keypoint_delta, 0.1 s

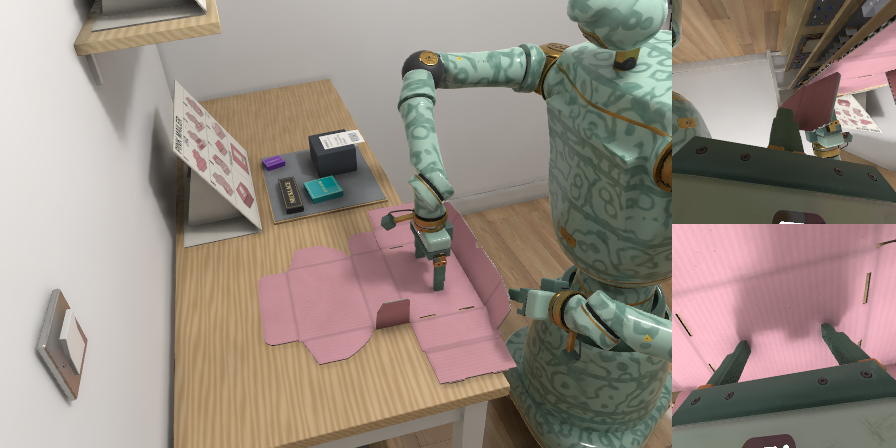R 129 805 886, 0 100 0, -22 0 97, 100. L 278 774 761, -40 47 78, -89 -39 -22, 0. Base. Camera 819, -5 60 80, 100 9 0

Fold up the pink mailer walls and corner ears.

R501512502503498497502501496 L510510496494490500492493500 B500500500
